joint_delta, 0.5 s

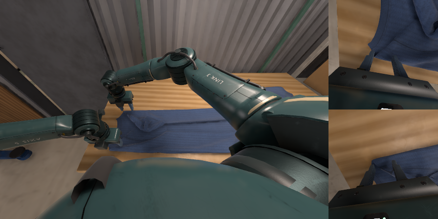R joints 89 2 -113 56 -86 71 -100, 572 -27 851, 11 -9 -99, -43 -90 4, 48. L joints 88 30 -110 116 -109 69 -115, 388 74 852, 14 -6 -99, -42 -91 -1, 50. Torso joints 395. Base. Head -26 49. Camera 100 -34 1320, 60 -29 -75, -43 -90 0

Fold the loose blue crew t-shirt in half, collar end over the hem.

R486495496488495490498500 L485496491490483490502500 B500500500
